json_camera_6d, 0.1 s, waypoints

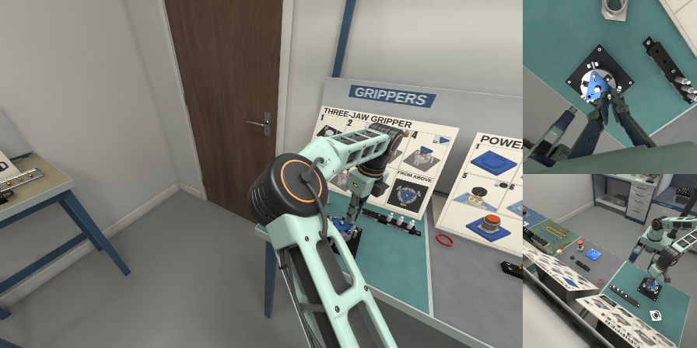R 301 139 658, 1 81 59, 87 -30 39, 8. Base. Camera 605, 0 -81 -59
{"arm": {"position": [0.301, 0.139, 0.658], "rotation": [-0.491, -0.508, 0.707, 0.871, -0.296, 0.393], "gripper": 0.008}, "base": [0.000, 0.000, 0.000]}

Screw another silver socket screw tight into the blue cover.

{"arm": {"position": [0.303, 0.146, 0.666], "rotation": [-0.487, -0.511, 0.708, 0.873, -0.301, 0.383], "gripper": 0.000}, "base": [0.000, 0.000, 0.000]}
